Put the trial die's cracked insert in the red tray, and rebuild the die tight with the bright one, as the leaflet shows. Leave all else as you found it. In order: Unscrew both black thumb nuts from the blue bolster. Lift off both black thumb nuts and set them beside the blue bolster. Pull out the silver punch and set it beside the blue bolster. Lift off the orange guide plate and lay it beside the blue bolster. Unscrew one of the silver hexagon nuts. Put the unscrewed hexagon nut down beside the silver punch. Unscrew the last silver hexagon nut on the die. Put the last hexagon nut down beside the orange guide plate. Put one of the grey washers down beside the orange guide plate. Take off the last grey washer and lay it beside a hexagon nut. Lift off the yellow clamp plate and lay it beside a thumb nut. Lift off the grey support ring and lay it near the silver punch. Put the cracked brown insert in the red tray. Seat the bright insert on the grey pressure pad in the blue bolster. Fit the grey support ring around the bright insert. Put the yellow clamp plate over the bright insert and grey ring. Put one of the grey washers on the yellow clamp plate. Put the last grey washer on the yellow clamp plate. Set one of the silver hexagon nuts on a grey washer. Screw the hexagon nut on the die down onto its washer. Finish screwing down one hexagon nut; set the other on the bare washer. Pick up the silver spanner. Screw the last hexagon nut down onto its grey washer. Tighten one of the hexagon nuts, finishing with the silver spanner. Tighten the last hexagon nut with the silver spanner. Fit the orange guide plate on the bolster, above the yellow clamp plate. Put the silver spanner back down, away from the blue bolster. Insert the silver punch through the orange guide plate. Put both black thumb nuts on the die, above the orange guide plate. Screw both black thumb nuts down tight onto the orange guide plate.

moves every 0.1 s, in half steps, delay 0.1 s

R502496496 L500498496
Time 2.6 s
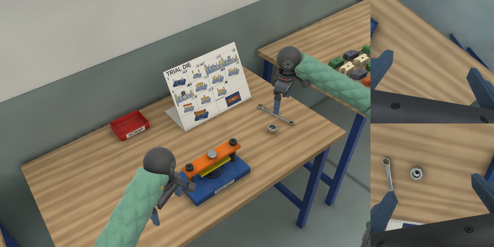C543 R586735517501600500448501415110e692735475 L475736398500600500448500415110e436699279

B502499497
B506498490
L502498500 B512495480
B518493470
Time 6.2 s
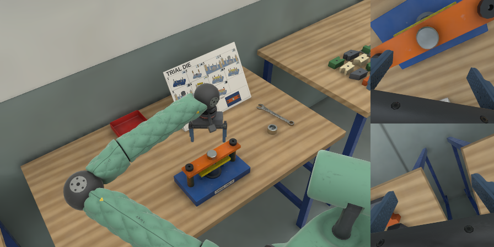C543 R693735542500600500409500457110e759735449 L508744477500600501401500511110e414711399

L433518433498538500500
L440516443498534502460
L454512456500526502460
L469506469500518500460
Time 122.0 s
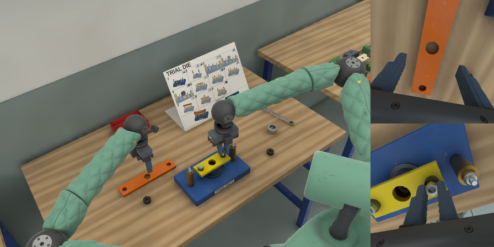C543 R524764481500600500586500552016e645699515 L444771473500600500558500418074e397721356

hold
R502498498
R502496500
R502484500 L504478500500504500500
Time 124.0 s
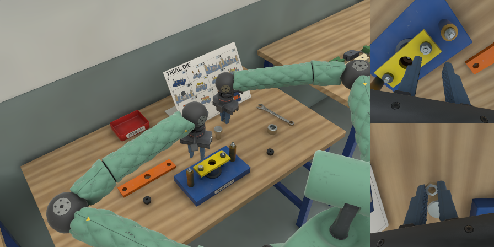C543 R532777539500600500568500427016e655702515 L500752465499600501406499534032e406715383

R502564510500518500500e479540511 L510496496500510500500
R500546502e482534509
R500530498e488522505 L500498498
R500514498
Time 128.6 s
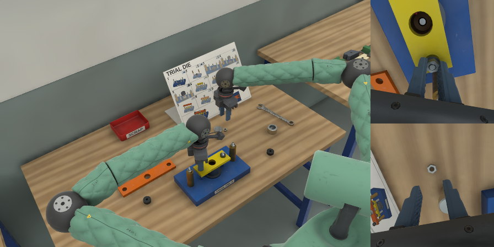C543 R531771541500600500558500418032e655700514 L501766464500600500522500402016e406714383

L504496500500392500500
L504496500500390500500
L504496500500390500500e504488504
L504496500500390500500
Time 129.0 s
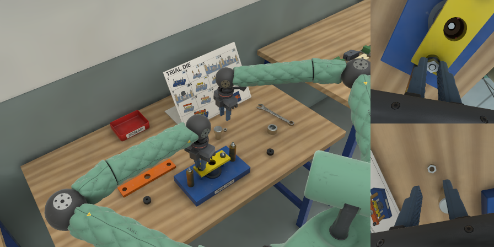C543 R531771541500600500558500418032e655700514 L501766464500600500587500451016e406710382

L502496502500392500500
L502496502500392500500e504486504
L502496502502388500500
L502496502502392500500
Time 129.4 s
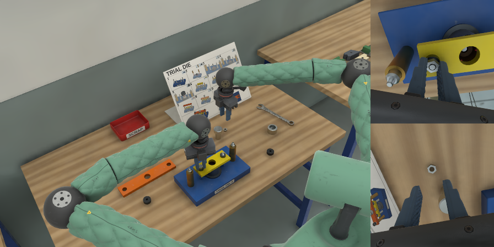C543 R531771541500600500558500418032e655700514 L501766464500600499595500532016e407706381

L502496500500390500500e508482504
L502496500500390500500
L502496500500390502500
L502496500500390502500e506484506
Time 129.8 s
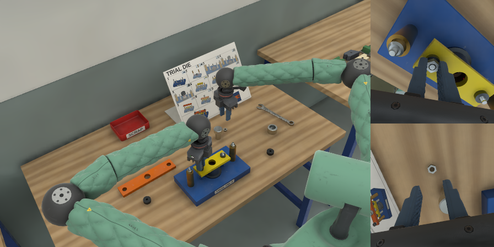C543 R531771541500600500558500418032e655700514 L501766464501600500540500592016e408702381

L502496500500396500500
L502496500500438500500
hold
hold
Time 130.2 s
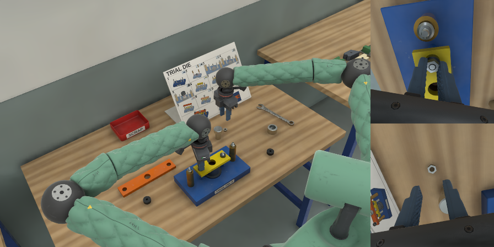C543 R532771541500600500558500418032e655700514 L501766464500600500473500596016e409698380

hold
L502496500500500500511
hold
hold
hold
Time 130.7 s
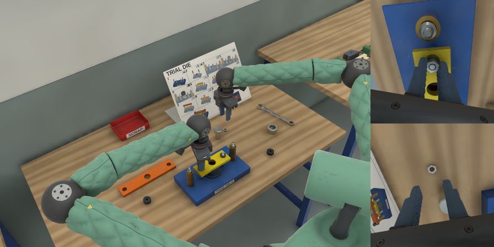C543 R531771541500600500558500418032e655700514 L501766465500600500471500596026e409698380

hold
hold
L500498498500526500500
L500498498500570500500e500518510
L502498498502598500500
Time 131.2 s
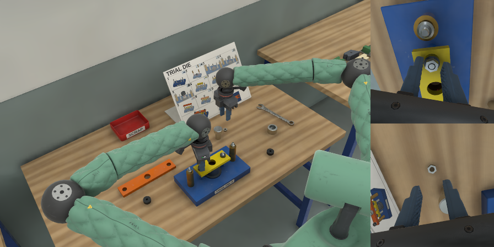C543 R532771541500600500558500418032e655700514 L501766465500600500479500598027e408699380

L502496498502608500500e498524510
L500496498500608502500
L502498498500610500500
L502498498500608500500e500522510
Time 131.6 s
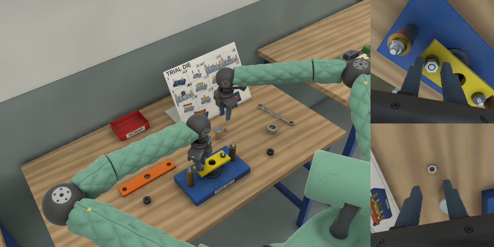C543 R531771541500600500558500418032e655700514 L501766465500600500555500584027e408703381

L502498498500610500500
L502496498500610500500
L502498498500608500500e496526508
L502498498500608500500
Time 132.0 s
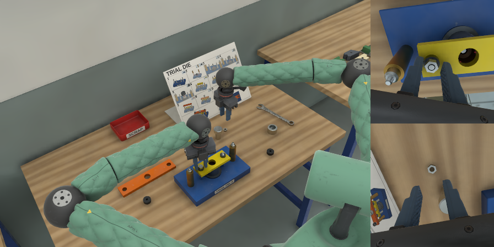C543 R532771541500600500558500418032e655700514 L501766465500600500599500516027e407707382

L502498498500610500500e500522510
L500496500502610500500
L500496500502608500500e498522506
L502498498500610500500
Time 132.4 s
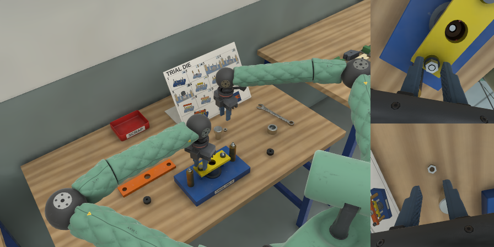C543 R532771541500600500558500418032e655700514 L501766465500600500579500438027e406711382

L502498498500608500500e502520510
L502500498500606500500
L502496498500608500500
L502496498500610500500e502520510
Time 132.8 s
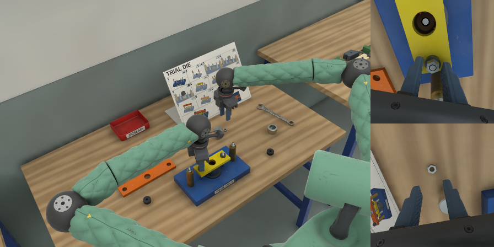C543 R532771541500600500558500418032e655700514 L501766465500600500508500400027e406714383

L502498498500610500500
L502498498500608500500e504516510
L502498500500606502500
L502496500500608500500
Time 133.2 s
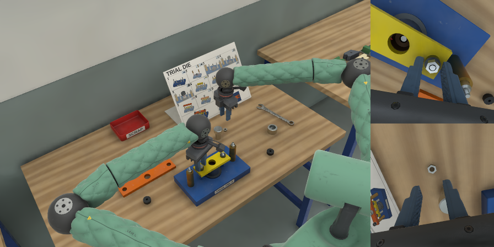C543 R531771541500600500558500418032e655700514 L501766464500600500431500427027e405717383

L502496498500610500500e500524508
L500498498500608500500
L500498498500590500473e504512508
L502498498500550500500
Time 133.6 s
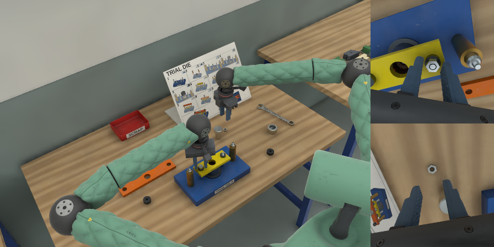C543 R531771541500600500558500418032e655700514 L501766465500600500400500502027e405721384

hold
hold
L502496498500482500500
L502496498500440500500
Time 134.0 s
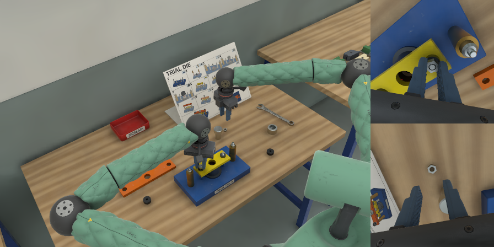C543 R531771541500600500558500418032e655700514 L501766465500600500403500523016e405721384

L502496498500406500500
L502496498500394500500e504490504
L502496498500392500500
L502496498500390500500e504490504
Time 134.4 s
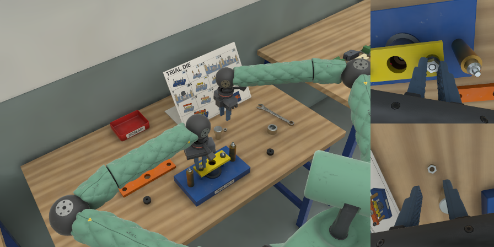C543 R531771541500600500558500418032e655700514 L501766465500600500407500464016e405720384

L502496498500394500500
L504496498500392500500e504488504
L504496500500390500500
L504496500500390500500
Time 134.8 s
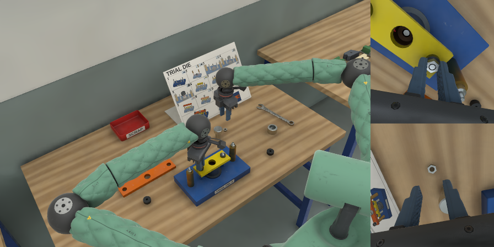C543 R531771541500600500558500418032e655700514 L501766464500600500464500407016e406716383

L504496500500392500500e504486504
L504496500500392500500
L504496500500392500500
L504496500500392500500e504488504
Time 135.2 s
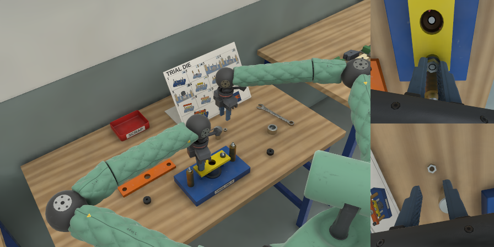C543 R531771541500600500558500418032e655700514 L501766464500600500546500411016e406712382

L504496500500392500500
L504496500500390500500
L502496500500390500500e504484502
L502496500500392500500
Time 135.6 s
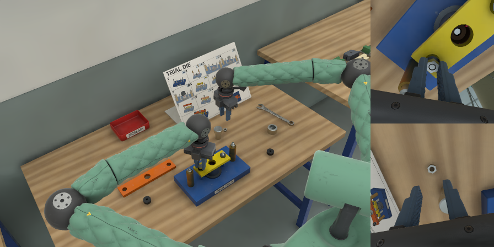C543 R531771541500600500558500418032e655700514 L501766464500600500596500473016e406709382

L502496500500390500500
L502496500500390500500e508486506
L502496500500394502500
L502496500500394502500
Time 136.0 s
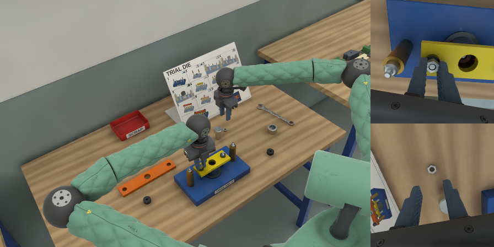C543 R532771541500600500558500418032e655700514 L501766464501600500584500554016e407705381

L502496500500392500500e506486504
L502496500500392500500
L502496500500390502500
L502496500500402502500e506484506
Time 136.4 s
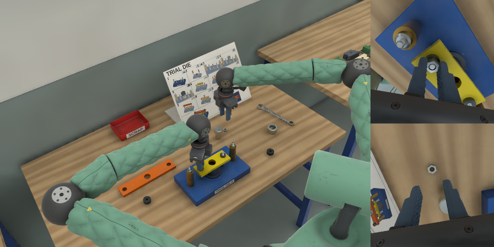C543 R531771541500600500558500418032e655700514 L501766464501600500518500598016e408701380

L502496500500442500500
L502496500500480500500
hold
hold
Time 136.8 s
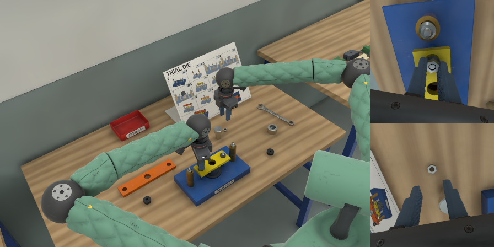C543 R532771541500600500558500418032e655700514 L501766464500600500472500596016e409698380

L502496500502500500511
hold
hold
L502498498
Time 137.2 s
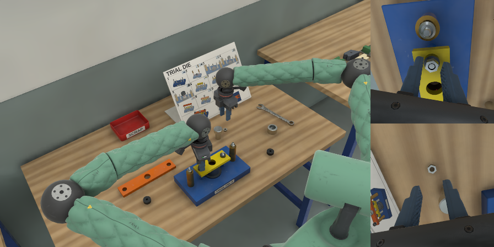C543 R531771541500600500558500418032e655700514 L501766465500600500471500596027e409698380

L502498498500512500500
L502498498500552500500
L502498498500590500500e498522510
L500498498500606500500
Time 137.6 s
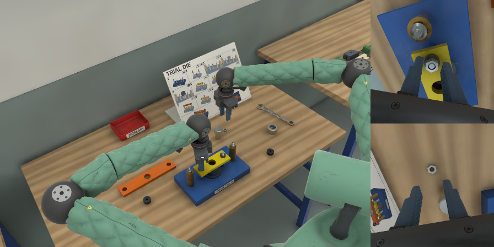C543 R532771541500600500558500418032e655700514 L502766465500600500498500600027e408699380

L500496498500606502500
L502496498500608502500e497524512
L502498498500610500500
L502498498500608500500e496524508
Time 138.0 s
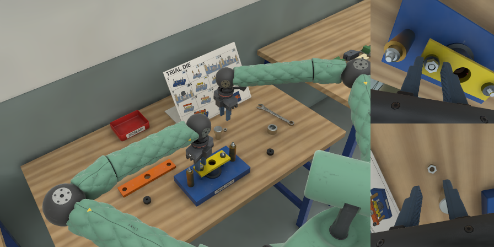C543 R531771541500600500558500418032e655700514 L501766465500600500572500569027e408703381

L502498498500608500500
L502498498500608500500e498522508
L502498500500608500500
L502496500500608500500e496526508
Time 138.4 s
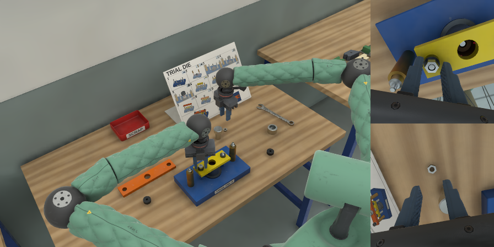C543 R532771541500600500558500418032e655700514 L501766465500600500600500494027e407707382

L502496498500608500500
L500498498500608500500e498520506
L500500498500610500500
L502496498500608500500
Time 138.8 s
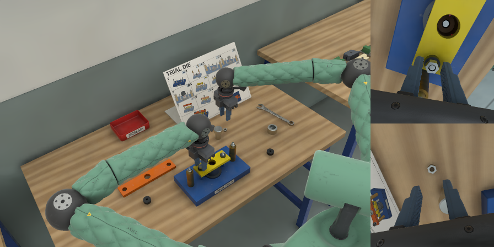C543 R531771541500600500558500418032e655700514 L501766465500600500562500422027e406711383

L502496498500606500500e500518508
L502498498500610500500
L502496498500608500500
L502498498500608500500e500522508
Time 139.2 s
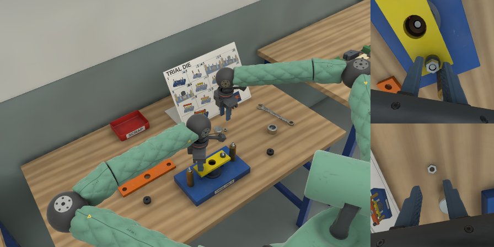C543 R532771541500600500558500418032e655700514 L501766464500600500485500401027e406715383

L502498500500610500500
L502496500500608500500e500520508
L502498498500608500500
L502498498500608500500e502516508
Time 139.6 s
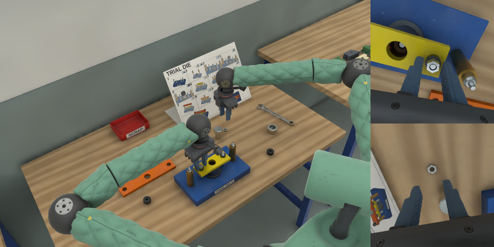C543 R531771541500600500558500418032e655700514 L501766465500600500416500445027e406718384

L500498498500608500500
L502496498500604500473
L502498498500568500500
hold
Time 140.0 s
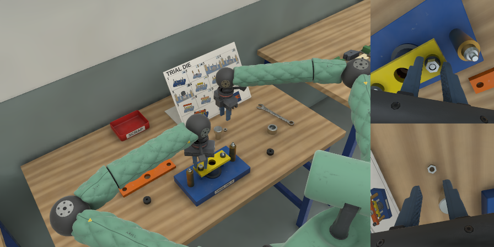C543 R532771541500600500558500418032e655700514 L502766464501600500402501519027e405722384

hold
hold
hold
L502496498500496500500
L502496498500460500500e502492502
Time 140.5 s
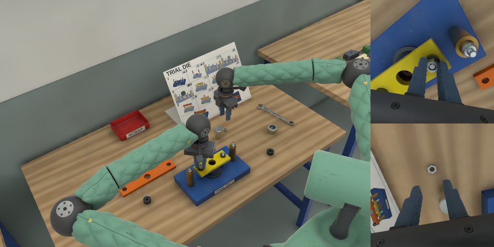C543 R531771541500600500558500418032e655700514 L501766465500600500403501523016e405722384

L502496498500416502500
L502496498500394502500
L502496498500392500500e504490504
L502496498500392500500
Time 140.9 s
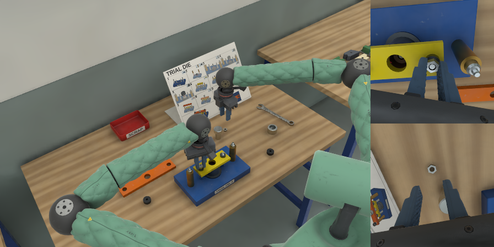C543 R531771541500600500558500418032e655700514 L501766465500600500408500461016e405720384

L502496498500392500500
L504496498500392500500e502494504
L504496498500390500500
L504496500500392500500e504486504
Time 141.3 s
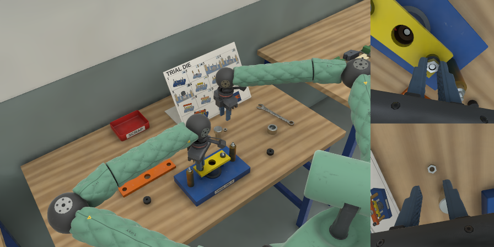C543 R531771541500600500558500418032e655700514 L501766464500600500467500406016e406717383

L504496500500392500500
L504496500500392500500
L504496500500390500500e502488502
L504496500502392500500
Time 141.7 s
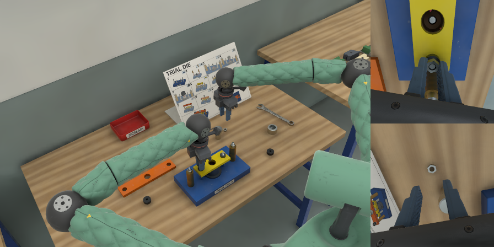C543 R531771541500600500558500418032e655700514 L501766464500600500547499412016e406713383

L504496500502392500500
L504496500500392500500e504488504
L504496500500394500500
L502496500500390500500e506486504
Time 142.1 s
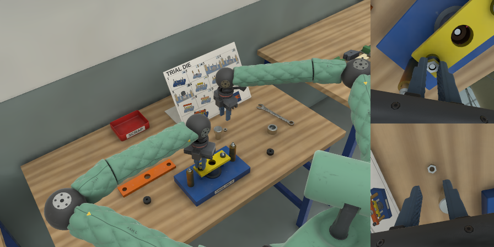C543 R531771541500600500558500418032e655700514 L501766464500600500597500475016e406709382

L502496500500392500500
L502496500500394500500e506486504
L502496500500392500500
L502496500500390502500
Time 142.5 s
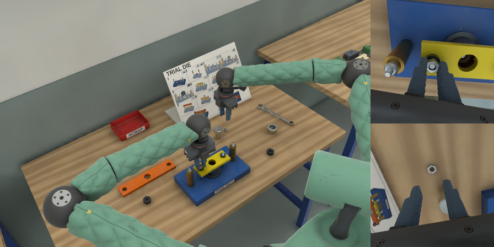C543 R532771541500600500558500418032e655700514 L501766464501600500584500555016e407705381

L502496500500392502500e506484506
L502496500500390500500
L502496500500392500500e506484504
L502496500500394500500
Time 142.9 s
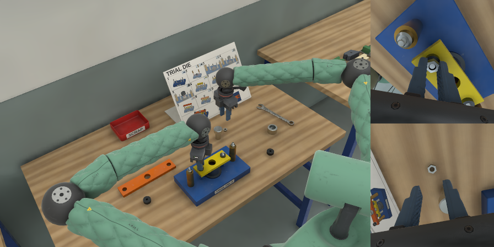C543 R532771541500600500558500418032e655700514 L501766464500600500516500599016e408701381

L502496500500424502500
L502496500500468502500
hold
hold
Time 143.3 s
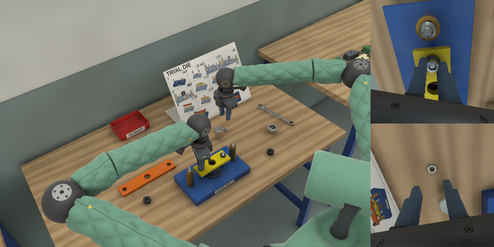C543 R531771541500600500558500418032e655700514 L501766464500600500471500596016e409698380

L502496500502502500511
hold
hold
L502498498500500500500
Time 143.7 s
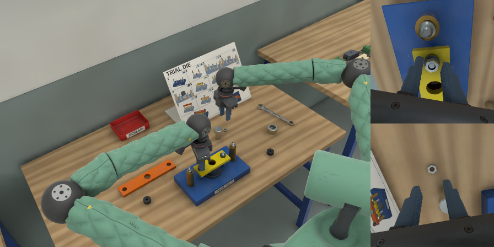C543 R531771541500600500558500418032e655700514 L501765465500600500472500596027e409698380

L502498498500502500500
L502498498500534500500e502508508
L502498498500578500500
L500496498500600500500
L500496498500608500500e497526512
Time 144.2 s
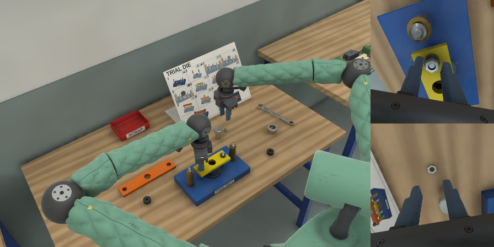C543 R532771541500600500558500418032e655700514 L502765465500600500500500600027e408699380

L502498498500608500500
L502498498500610500500e499522512
L500498498502608500500
L502496500502610500500
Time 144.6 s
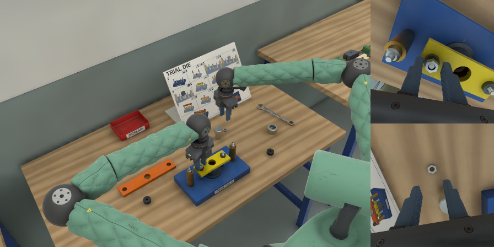C543 R531771541500600500558500418032e655700514 L501766464500600499573500568027e407704381

L502498498500608500500e499524512
L502498498500610500500
L502498498500608500500e500522510
L502498498500608500500
